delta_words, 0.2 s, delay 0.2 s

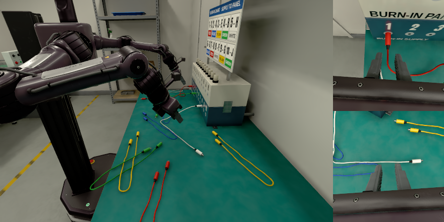R 34 310 539, 45 82 35, 61 0 -79, 24. L 125 367 1175, 55 83 -3, -5 0 -100, 24. Base. Camera 449, -1 46 89, 100 2 0

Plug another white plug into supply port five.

R right 0 L left 52 up 12 away 1 cw 28 tipleft 2 B500500500
